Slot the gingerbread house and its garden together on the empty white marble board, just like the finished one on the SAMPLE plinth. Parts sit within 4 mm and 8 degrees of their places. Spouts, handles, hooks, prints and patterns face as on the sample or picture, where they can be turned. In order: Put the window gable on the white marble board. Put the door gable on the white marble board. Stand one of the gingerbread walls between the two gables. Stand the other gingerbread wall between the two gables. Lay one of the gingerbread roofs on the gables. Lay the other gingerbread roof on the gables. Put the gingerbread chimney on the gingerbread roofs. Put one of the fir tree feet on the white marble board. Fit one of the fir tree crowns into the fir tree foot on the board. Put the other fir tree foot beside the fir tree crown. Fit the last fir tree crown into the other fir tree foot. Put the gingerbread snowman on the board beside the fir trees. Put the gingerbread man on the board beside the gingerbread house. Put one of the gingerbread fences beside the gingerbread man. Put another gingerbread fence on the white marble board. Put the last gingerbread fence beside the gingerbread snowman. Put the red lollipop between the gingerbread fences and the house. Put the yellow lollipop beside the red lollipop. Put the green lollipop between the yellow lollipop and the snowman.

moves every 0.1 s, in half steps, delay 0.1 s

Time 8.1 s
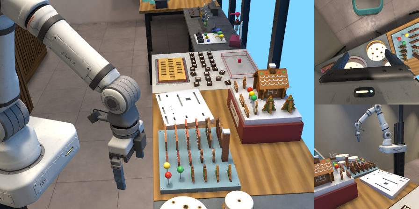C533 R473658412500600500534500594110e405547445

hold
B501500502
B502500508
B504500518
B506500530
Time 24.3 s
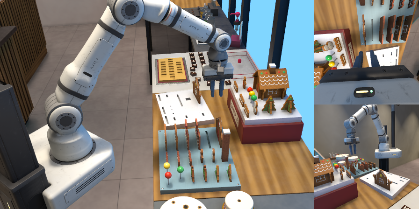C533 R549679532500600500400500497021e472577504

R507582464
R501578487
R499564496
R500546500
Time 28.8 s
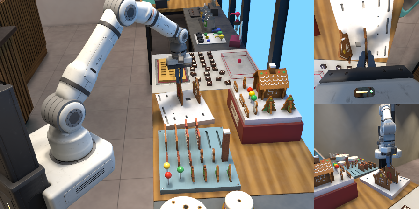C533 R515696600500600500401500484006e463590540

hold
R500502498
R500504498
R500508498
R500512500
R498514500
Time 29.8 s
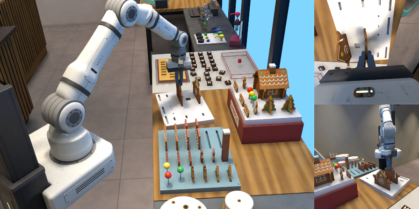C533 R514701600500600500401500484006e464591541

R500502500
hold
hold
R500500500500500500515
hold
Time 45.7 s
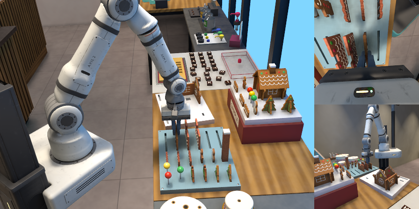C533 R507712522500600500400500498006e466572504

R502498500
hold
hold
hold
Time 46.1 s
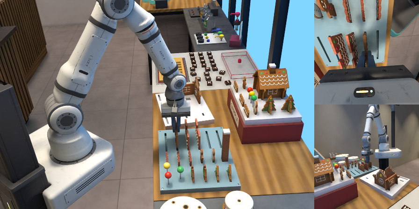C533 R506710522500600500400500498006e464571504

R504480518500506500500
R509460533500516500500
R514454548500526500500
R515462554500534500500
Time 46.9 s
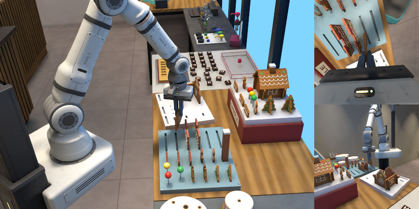C533 R511699537500600500405500530006e459569508

R518478564500540500500
R519480561500538500500
R519482561502538500500
R518482564502540500500
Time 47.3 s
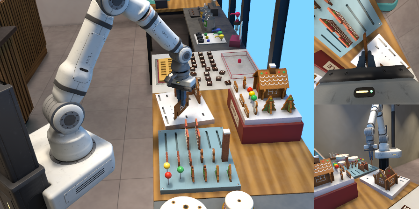C533 R515694551500600499419500558006e460572514

R518482564500540500500
R518484564500540500500
R519486563500540500500
R518488564500540500500
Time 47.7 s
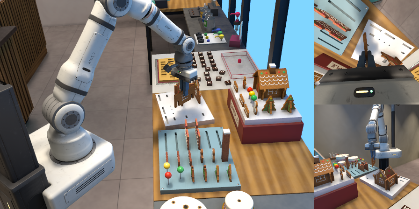C533 R519690565500600500439500579006e462576521

R518488566500538500500
R518490566502538500500
R518492564502540500500
R518496564500538500500
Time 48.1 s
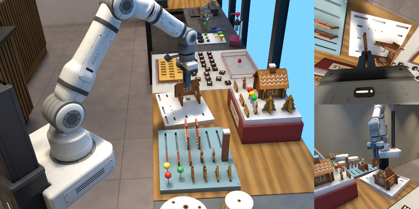C533 R523688578500600500464500593006e464581527

R517502562500530500500
R516510556500522500500
R512514536502512500500
R506516517
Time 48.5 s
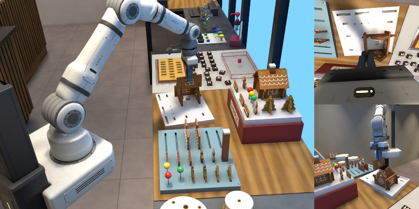C533 R526689589499600499482501598006e467587533

R501510504
R500504500
hold
hold
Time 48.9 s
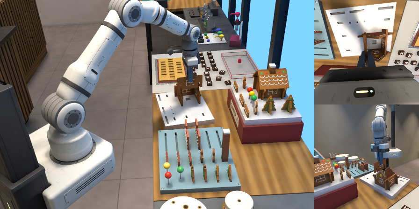C533 R526691592500600500484500599006e468589535

R500502498
R500506500
R500512500
R500518500
R500524498
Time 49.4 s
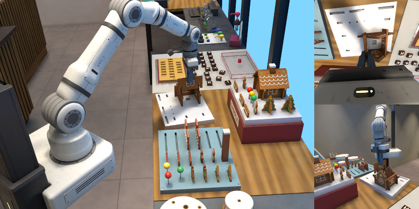C533 R527692592500600500484500599006e468590535

R500528498
R500534500
R500536500
R500538500
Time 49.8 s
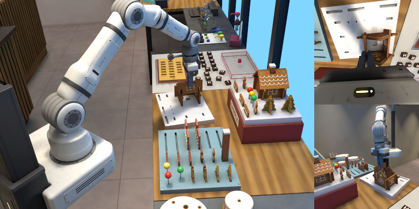C533 R527698592500600500484500599006e470592536

R500538500
R500538498
R500536500
R500532500
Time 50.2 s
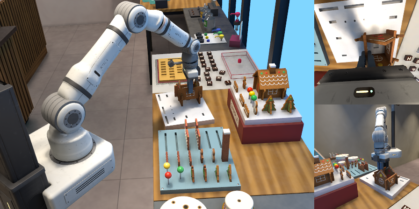C533 R527708592500600500484500599006e472597539

R500526500
R500514500
hold
hold
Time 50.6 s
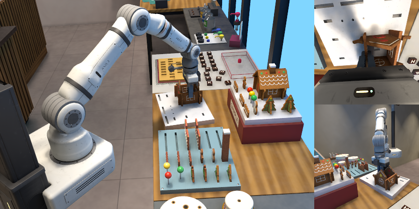C533 R527712592500600500484500599006e473599540

R500502498500500500515
hold
hold
hold
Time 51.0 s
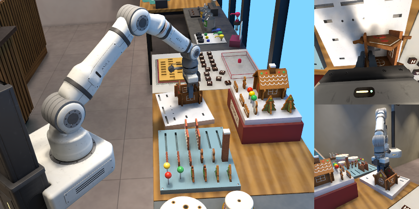C533 R527712592499600500484500599017e473599540

R498498500
hold
hold
hold
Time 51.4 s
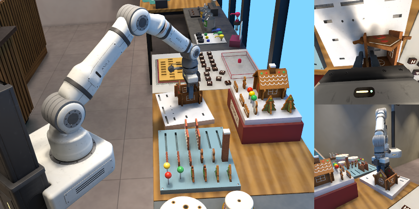C533 R526712592500600500484500599021e473599540

R502464500
R502430498500498498500
R499408488500488498500
R495412475500478500503
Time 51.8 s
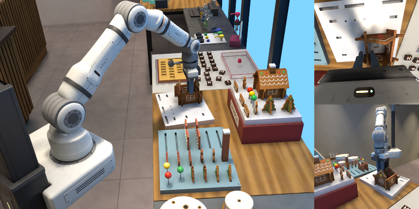C533 R527703591500600500482500598021e471595538

R496424460500470500500
R493440448500464500500
R491454439498462500500
R492464432498462500500
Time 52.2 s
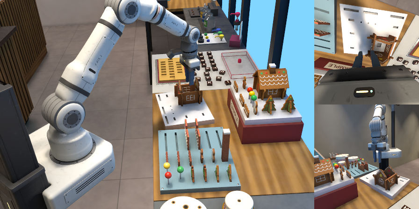C533 R525688582501600500460500592024e466584530

R491470428498462500500
R491476426500462500500
R490482424500462500500
R490488422500462500500
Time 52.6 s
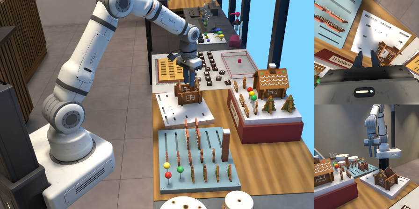C533 R523683567501600500437500578024e462576520

R490492424498462500500
R490496422498462500500
R490502422498462500500
R490508422500462500500
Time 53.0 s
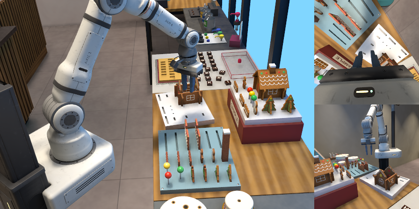C533 R521682551501600500418500557024e458570511

R490516424500462500500
R491522426500462500500
R491530430498462500500
R490538435498462500500
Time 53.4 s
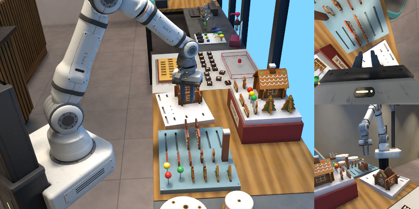C533 R519685536500600500406500533024e456567504

R492548442500462500500
R494558450500462500500
R496570462500468500500
R497578476498476500500
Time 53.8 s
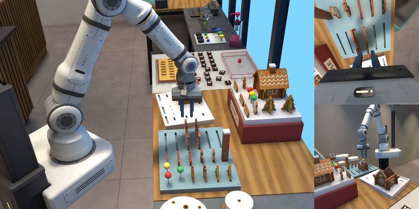C533 R518696524500600500400500506024e460568501

R498574488
R499562496
R500544498
R500528500
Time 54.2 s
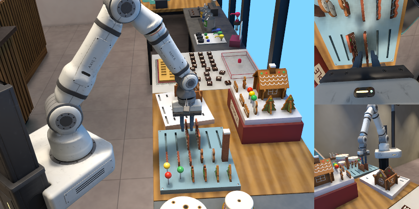C533 R517710522500600500400500498024e469574503

R500512500
hold
R500500500
hold
R500500500500498500476
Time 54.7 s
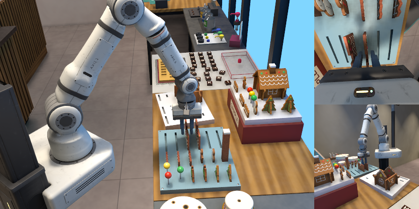C533 R518713522500600500400500499024e471576504

R500502500
R500504500
R500504500
hold
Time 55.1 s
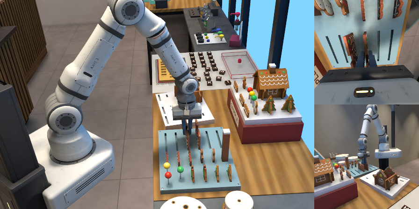C533 R518714522500600500400500498007e472576504

hold
R500474500
R500450500
R498456500
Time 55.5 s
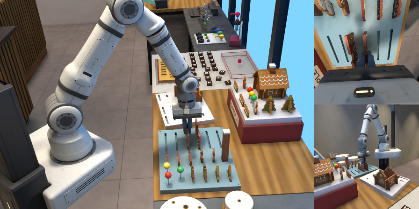C533 R518711522500600500400500498006e471576504

R498482500
hold
hold
R499474506501494504500
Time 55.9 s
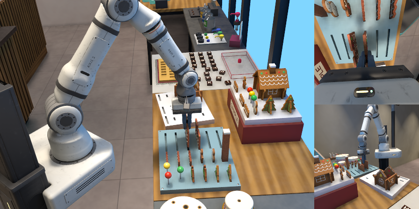C533 R517707522500600500400500498006e467573503

R501450514500484508500
R499442527498474511500
R499452535499468515500
R501462543497464517500
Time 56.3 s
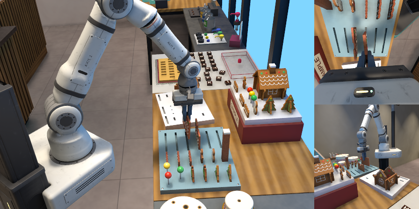C533 R517698526494600499401494484006e464571502

R502468547495464517500
R501474551493464516500
R501478553493464516500
R503482553493464516500
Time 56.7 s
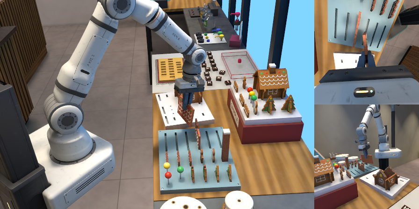C533 R518691536484598492410482460006e465572507

R503482553493464514500
R503484553492464512500
R503486554490464512500
R505490554488464513500
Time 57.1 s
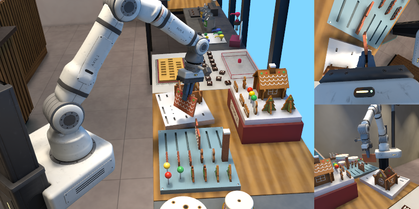C533 R518687547477596481426471440006e468578516

R505492554488464513500
R505492552488466511500
R505492552488464509500
R505496554486464509500
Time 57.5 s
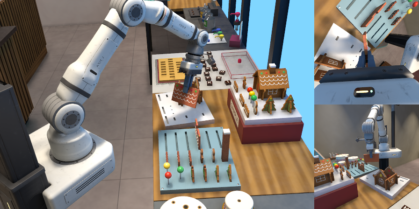C533 R519686558476591467446459426006e470585526

R507496554486464509500
R509498553485464507500
R509498553485464505500
R507500554485464505500
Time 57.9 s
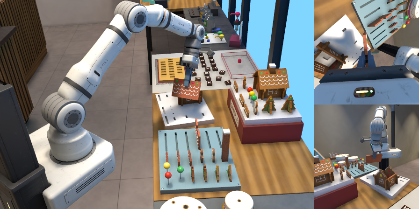C533 R521685569482585451470448420006e472595537

R509502553484464503500
R509502553484464503500
R509504553484464501500
R512506555484464499500
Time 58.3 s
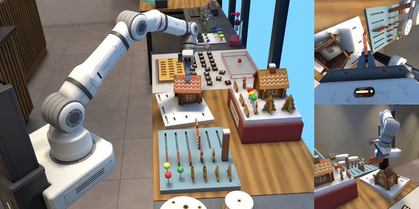C533 R523685581494579439492438422006e471607549

R512510555484464499500
R511516553485470499500
R508520547489478498500
R505522534
